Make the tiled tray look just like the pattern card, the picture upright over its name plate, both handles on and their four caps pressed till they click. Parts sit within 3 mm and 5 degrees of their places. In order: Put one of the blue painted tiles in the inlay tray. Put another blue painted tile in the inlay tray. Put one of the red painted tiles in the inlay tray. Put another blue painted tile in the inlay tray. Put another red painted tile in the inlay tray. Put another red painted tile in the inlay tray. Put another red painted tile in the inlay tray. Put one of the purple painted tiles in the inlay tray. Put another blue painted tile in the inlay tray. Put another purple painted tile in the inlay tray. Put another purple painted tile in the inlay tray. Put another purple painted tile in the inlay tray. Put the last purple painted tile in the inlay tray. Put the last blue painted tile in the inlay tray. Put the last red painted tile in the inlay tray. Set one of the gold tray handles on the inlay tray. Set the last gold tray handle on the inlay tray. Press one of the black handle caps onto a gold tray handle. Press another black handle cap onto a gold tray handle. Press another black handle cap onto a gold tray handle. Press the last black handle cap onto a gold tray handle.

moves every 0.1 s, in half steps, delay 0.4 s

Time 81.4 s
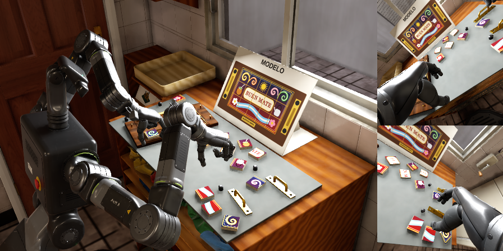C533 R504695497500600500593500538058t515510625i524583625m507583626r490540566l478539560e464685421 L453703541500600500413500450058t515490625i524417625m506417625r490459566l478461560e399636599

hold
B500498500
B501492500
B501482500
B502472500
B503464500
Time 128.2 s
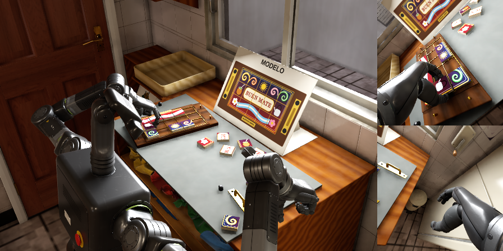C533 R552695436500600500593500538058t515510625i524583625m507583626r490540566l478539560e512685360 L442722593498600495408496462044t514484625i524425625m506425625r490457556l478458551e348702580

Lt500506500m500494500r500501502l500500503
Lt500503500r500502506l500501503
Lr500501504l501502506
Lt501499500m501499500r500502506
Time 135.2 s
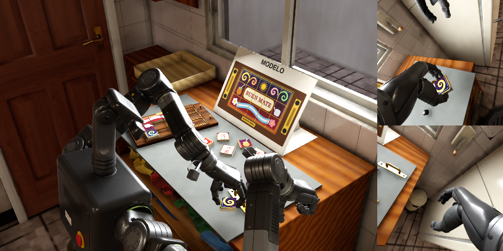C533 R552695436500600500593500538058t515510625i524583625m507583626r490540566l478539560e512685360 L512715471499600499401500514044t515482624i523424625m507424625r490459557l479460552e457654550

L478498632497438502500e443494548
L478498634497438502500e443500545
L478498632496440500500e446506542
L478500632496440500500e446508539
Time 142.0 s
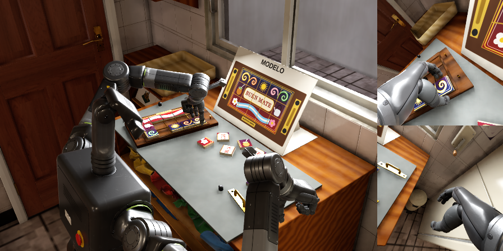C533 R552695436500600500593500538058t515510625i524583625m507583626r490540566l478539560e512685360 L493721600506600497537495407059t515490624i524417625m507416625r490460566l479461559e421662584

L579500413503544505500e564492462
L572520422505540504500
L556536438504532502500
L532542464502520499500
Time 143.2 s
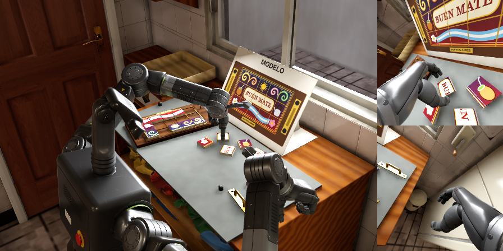C533 R552695436500600500593500538058t515510625i524583625m507583626r490540566l478539560e512685360 L516723575500600500494500400063t515492624i524414625m507414625r490460566l479461559e440661574

L497496502
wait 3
L497514499t500494500i500506500m500506500
L499526498t500489500i500511500m500511500
L499524498t500496500i500502500m500502500
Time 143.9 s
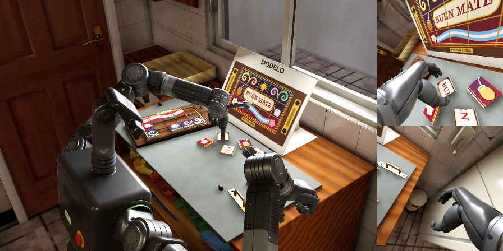C533 R552695436500600500593500538058t515510625i524583625m507583626r490540566l478539560e512685360 L516723576500600500495500400063t515492624i524414625m507414625r490460566l479461559e440661574

Lt501492499i500503500m500503499r500500498l500499498
Lt500503500i500504500m500504500r500500501l501500500
Lt500498500i500503500m500504500r500500501
Lt500494499i500504499m500504499r500500499l500500499
Lt501485498i500505499m500504499r500500497l500500497
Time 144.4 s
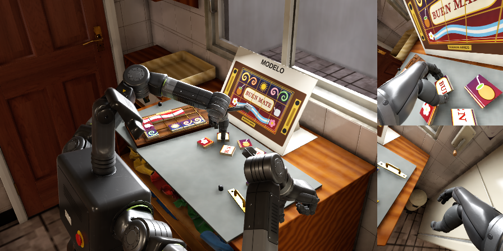C533 R552695436500600500593500538058t515510625i524583625m507583626r490540566l478539560e512685360 L516726575499600500495500400049t515485625i524422625m507421626r490460566l479461559e441663574

Lt501487498
L497494502t501487498i499507499m499506499r500500497l501499497
L495480503499502498500m499507498r500500497
L490460506499506498500l501499498e480480502
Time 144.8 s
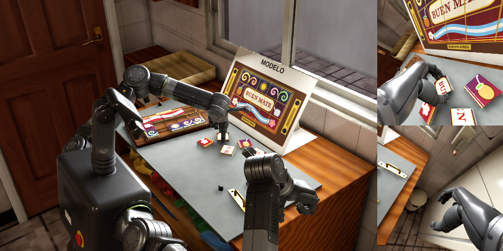C533 R552695436500600500593500538058t515510625i524583625m507583626r490540566l478539560e512685360 L516727575500600500495500400046t515484624i524423625m507423625r490460566l479461559e441663574

L475444517498516497500r500500497l500500498e453470514
L457438533498530497500
L437448551494548494500m500506499r500499497l500500498
L421466563491560496500
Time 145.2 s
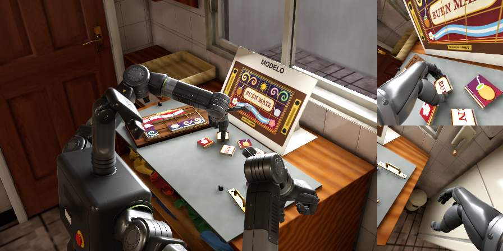C533 R552695436500600500593500538058t515510625i524583625m507583626r490540566l478539560e512685360 L516726575500600500494500400044t515482624i523424625m506423625r490460562l479460555e440663575

L412484571488568496500
L411492574488572496500r499499498l500499499e351554547
L413500573489572497500
L417500568490570499500
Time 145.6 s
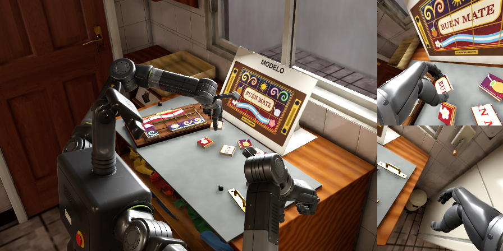C533 R552695436500600500593500538058t515510625i524583625m507583626r490540566l478539560e512685360 L511716580502600498479499402044t515482624i523424625m506424625r490460559l479460553e425658581

L421508563491564501500
L432514557491556501500t500487498r500498499l500499500
L453520538494540501500
L473520521498524501500
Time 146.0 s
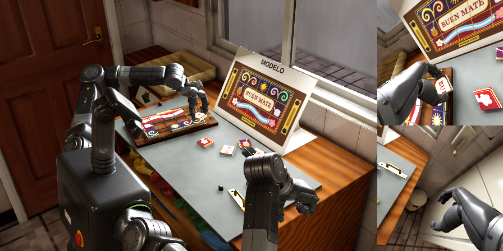C533 R552695436500600500593500538058t515510625i524583625m507583626r490540566l478539560e512685360 L491713596501599488432492427044t515482624i523424625m506424625r490458556l479459551e395669591

L488514507501512502500
L494504501500504500500
hold
hold
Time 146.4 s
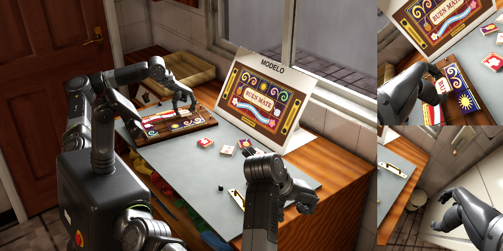C533 R552695436500600500593500538058t515510625i524583625m507583626r490540566l478539560e512685360 L479715606496598483410489457044t515482624i523424625m506424625r490457556l478458551e382679593

hold
hold
hold
L501498497
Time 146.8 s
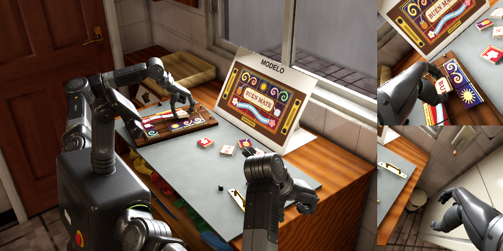C533 R552695436500600500593500538058t515510625i524583625m507583626r490540566l478539560e512685360 L476718608494598483408488464044t515482624i523424625m506424625r490457556l478458551e381680593

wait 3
L496504498503500501500
L496510498
L498514497
L499512498
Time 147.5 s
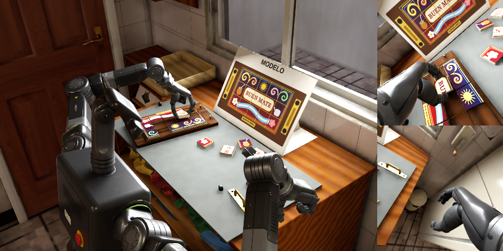C533 R552695436500600500593500538058t515510625i524583625m507583626r490540566l478539560e512685360 L477718608494598483408488464044t515482624i523424625m506424625r490457556l478458551e381680593

hold
L498500501
L501498502
L501498502503500501500
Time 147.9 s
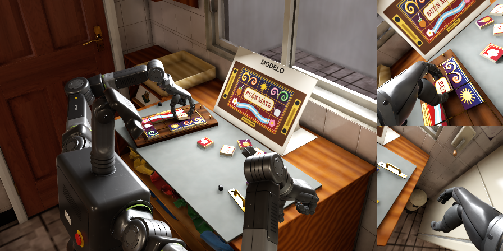C533 R552695436500600500593500538058t515510625i524583625m507583626r490540566l478539560e512685360 L476720607494599484408488464044t515482624i523424625m506424625r490457556l478458551e380680593

L499500498514500496500
L496502493523500491500e475498494
L496500493518500491500e481498495
Le495500499
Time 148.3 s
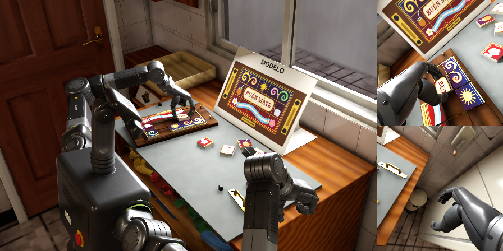C533 R552695436500600500593500538058t515510625i524583625m507583626r490540566l478539560e512685360 L477721608494599484408488464044t515482624i523424625m506424625r490457556l478458551e381681593

hold
hold
hold
Lt501494499i500503500m500503499
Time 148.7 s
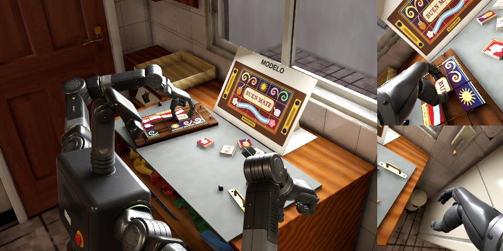C533 R552695436500600500593500538058t515510625i524583625m507583626r490540566l478539560e512685360 L477722607498600496407496463044t515482624i523424625m506424625r490457556l478458551e378681592

L499500498t500501500i500501500m500501500
Li500499500m500499500
Lt500501500i500498500m500498500
L497498499t500501500i500497500m500497500
Lt500502500i500497500m500497500
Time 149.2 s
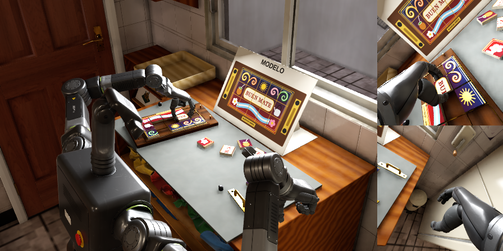C533 R552695436500600500593500538058t515510625i524583625m507583626r490540566l478539560e512685360 L477722607498600496407496463044t515483624i523424625m506424625r490457556l478458551e377681592

Lt500506500i500495500m500495500r500502504l501502502
Lt500505500l500501503
Lr500502507l501502505
Lr500500504l500501504
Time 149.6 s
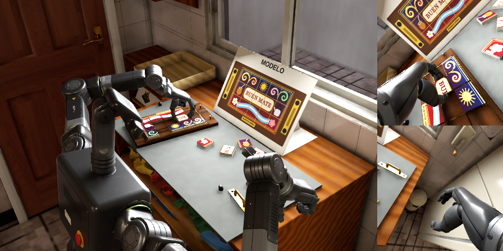C533 R552695436500600500593500538058t515510625i524583625m507583626r490540566l478539560e512685360 L477722607498600496407496463049t515485624i523421625m506421625r490457556l478458551e377681592

Lr500500504
L499496498r500500502l500500502
L499494498r500500502
L499490498r500500502l500500502
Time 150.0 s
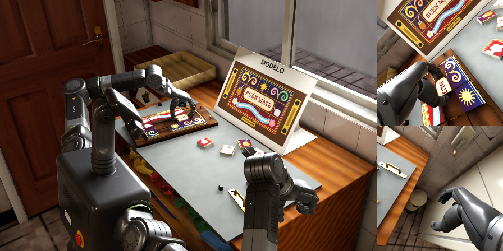C533 R552695436500600500593500538058t515510625i524583625m507583626r490540566l478539560e512685360 L477722607498600496407496463058t515490624i523417625m506417625r490459560l478460554e377681592

L497490499
Lr500501501l501500501
Lr500501501
Ll501501501
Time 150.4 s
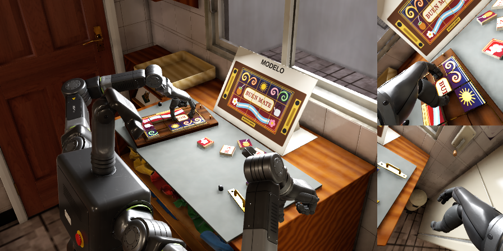C533 R552695436500600500593500538058t515510625i524583625m507583626r490540566l478539560e512685360 L477722607498600495407496463058t515490624i523417625m506417625r490459564l478460558e377681592

hold
L501496497500498500500t500502500i500497500m500497500
L507482489500494500500
L518470475500490500500
L538470447502480499500
L558482421503468501500
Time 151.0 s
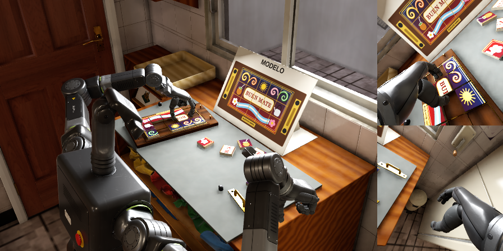C533 R552695436500600500593500538058t515510625i524583625m507583626r490540566l478539560e512685360 L476721607498600495407496463058t515490624i523417625m506417625r490460566l479461560e377681592

L574490402503460501500e590444495
L582496395504456500500e610434486
L582498391503454498500e629438474
L582498391503454498500e641442460
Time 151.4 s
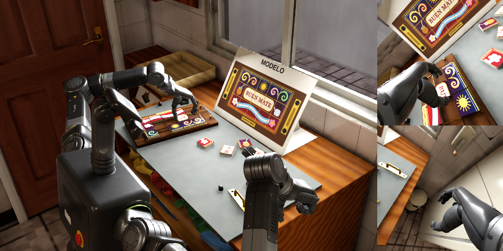C533 R552695436500600500593500538058t515510625i524583625m507583626r490540566l478539560e512685360 L479717604498600495409496458063t515492624i524414625m506414625r490460566l479461560e381678592

L582498391502454499500e647450445
L583500393503454501500e650456427
L574510402503458501500e636474424
L562520416502464499500e615490427
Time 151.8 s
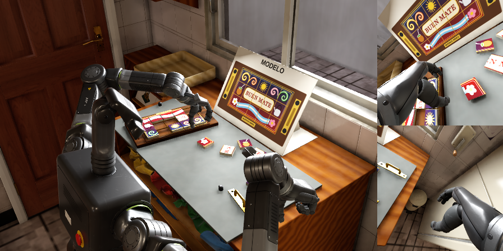C533 R552695436500600500593500538058t515510625i524583625m507583626r490540566l478539560e512685360 L495716585499600498425498434063t515492624i524414625m506414625r490460566l479461560e403666590

L537528445502478499500
L517534474500488500500
L504520495
hold
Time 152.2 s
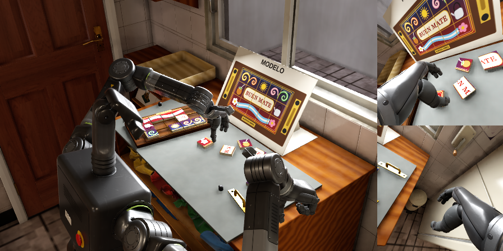C533 R552695436500600500593500538058t515510625i524583625m507583626r490540566l478539560e512685360 L514717560499600500453499412063t515492624i524414625m506414625r490460566l479461560e432657576

L497498499
hold
hold
L497514499t500494500i500506500m500506500
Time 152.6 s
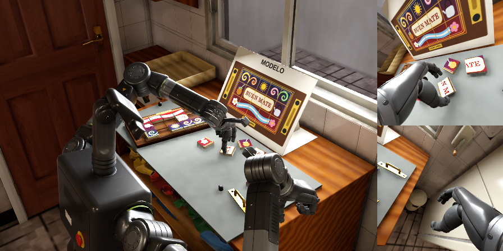C533 R552695436500600500593500538058t515510625i524583625m507583626r490540566l478539560e512685360 L519722553499600500463500407063t515492624i524414625m506414625r490460566l479461560e443659570

L495526499501500497500t500489500i500512500m500511500
L495524499t500496500i500502500m500501500r500500499l500500499
Lt501492499i500503500m500503499r500500498l500499498
Lt500502500i500504500m500504500r500499500l500499500
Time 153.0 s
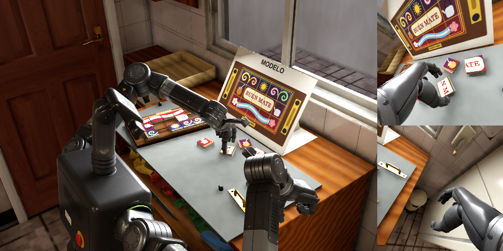C533 R552695436500600500593500538058t515510625i524583625m507583626r490540566l478539560e512685360 L519723553499600500463500407063t515492624i524414625m506414625r490460566l479461560e443659570

Lt500498500i500503500m500503500r500500501
Lt500494500i500504500m500504500r500500499l500500499
Lt501486498i500504499m500503499r500500497l500500497
Lm500505498l501500497
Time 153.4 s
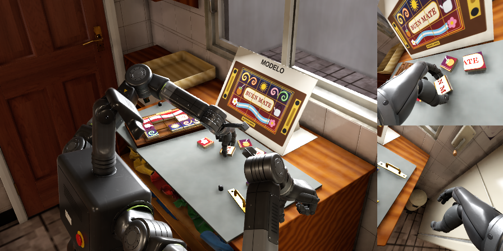C533 R552695436500600500593500538058t515510625i524583625m507583626r490540566l478539560e512685360 L519727552500600500463500407050t515484624i524420625m506419625r490460565l479461559e444661571

L497494502t501487498i499507499m500507498r500500497l501499498
L495478503500502500500m500508498r500500497l501499498
L489456509499504498500m500508499l500500498
L472440524501510497500r500500497l500500498
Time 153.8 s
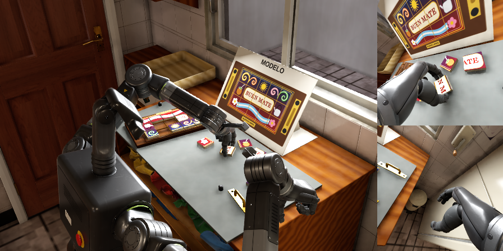C533 R552695436500600500593500538058t515510625i524583625m507583626r490540566l478539560e512685360 L519727552500600500463500407045t515483624i524423625m506423625r490460564l479460558e444661571

L453436542501518495500e424474536
L430446563502528492500r500499497l500499498e389488557
L414464575501534490500e362510569
L404486585500538488500e340540572
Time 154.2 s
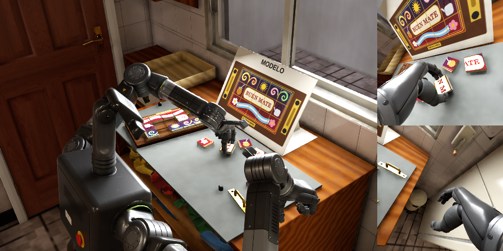C533 R552695436500600500593500538058t515510625i524583625m507583626r490540566l478539560e512685360 L518723553500600500461500408044t515482624i523424625m506424625r490460561l479460555e442659571

L400494590500540488500r499499498l500499498e329558560
L398498591498540489500e326576543
L396498592498540489500e329590522
L396500592498540489500r500498499e337600504
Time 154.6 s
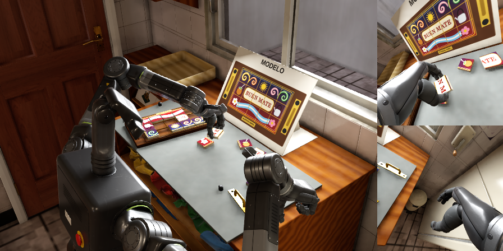C533 R552695436500600500593500538058t515510625i524583625m507583626r490540566l478539560e512685360 L506713564506600501446504416043t515482624i523424625m507424625r490459558l479459553e420657582

L403504588498538489500e359594486
L412508583497536490500e386582477
L422514572497532490500e415566474
L444520550499522494500
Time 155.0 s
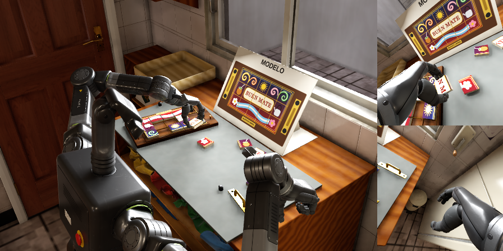C533 R552695436500600500593500538058t515510625i524583625m507583626r490540566l478539560e512685360 L489712580513599498427508432043t515482624i523424625m507424625r490458556l478458551e385672591

L466522529501514497500
L487514510500506500500
hold
L500500500500500500500
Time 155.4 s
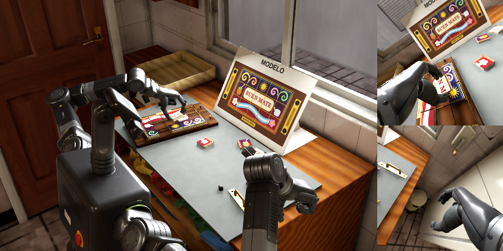C533 R552695436500600500593500538058t515510625i524583625m507583626r490540566l478539560e512685360 L469714599520598491412514455043t515482624i523424625m507424625r490457556l478458551e361689588

hold
hold
L498506497
L497512495
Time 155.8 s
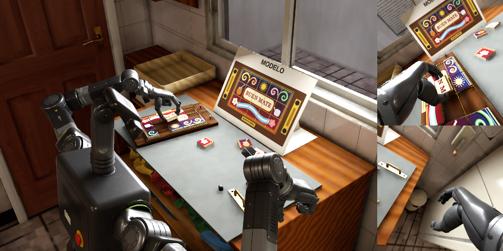C533 R552695436500600500593500538058t515510625i524583625m507583626r490540566l478539560e512685360 L464717603521597490409515460043t515482624i523424625m507424625r490457556l478458551e357692586

L498514497
L499512498
L497508499
hold
L495500499
